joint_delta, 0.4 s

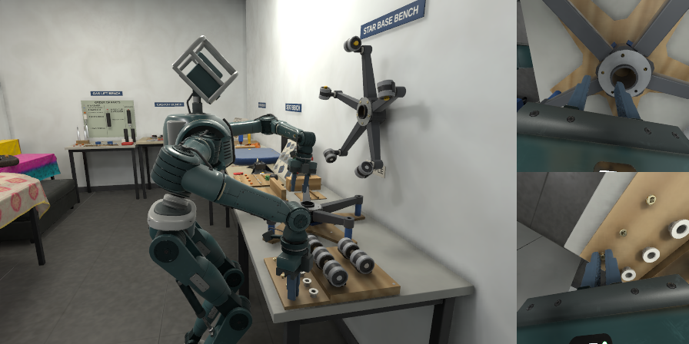R joints 79 105 -105 110 -97 65 -135, 258 -529 19, 0 -1 -100, 63 78 -1, 10. L joints 97 10 -99 86 -76 84 -17, 427 -22 140, -13 0 -99, 99 -2 -12, 40. Torso joints 345. Base. Camera 53 -1190 500, 17 96 -23, 99 -17 0

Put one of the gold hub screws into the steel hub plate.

R505514526512508530495491 L556612523618445552168526
